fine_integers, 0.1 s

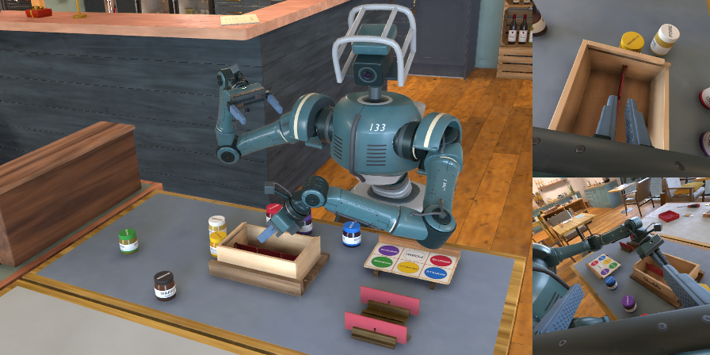R 289 -225 330, 35 88 -33, 92 -39 -7, 110. L 516 -44 92, 14 -68 -72, -98 -20 0, 13. Base. Camera 1530 836 840, -70 -59 -40, -63 78 -5
28918,-22539,32995,-17953,-11280,-12144,11000,51573,-4369,9170,19748,-16035,7911,1269,0,0,0

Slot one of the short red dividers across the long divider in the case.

28920,-22542,32991,-17951,-11278,-12143,11000,51500,-3097,11968,19731,-16009,7915,1269,-7,-2,0
